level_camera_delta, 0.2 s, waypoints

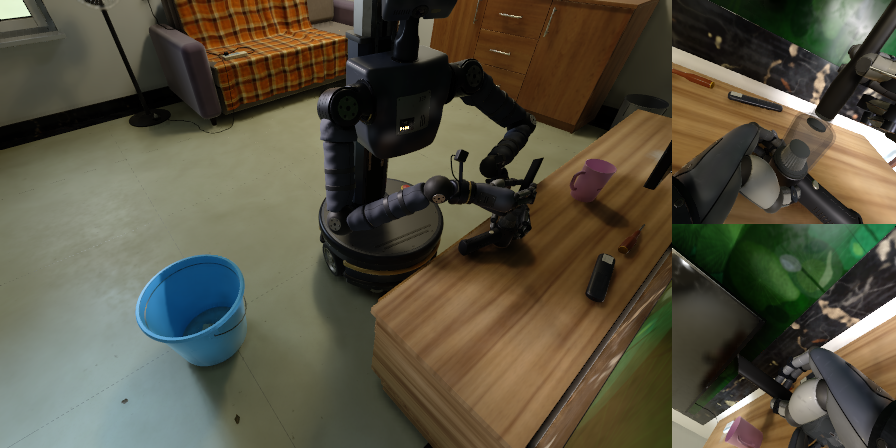R 476 506 675, 88 6 47, 47 -2 -88, 17, tips 16 29 125, 24 61 125, 7 61 125, -10 43 56, -22 42 51. L 480 666 677, -46 50 -73, -85 0 53, 46, tips 14 -14 124, 21 -74 126, 4 -76 125, -13 -74 122, -27 -72 109. Base. Camera 1171, -1 68 73, 100 2 0

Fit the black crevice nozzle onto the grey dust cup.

R501510500500500501486t501526491i498490497m498484492r500499500l501498501 L500499500500500500484t502463490i500520495m500510498r501506499l500500500 B500500500
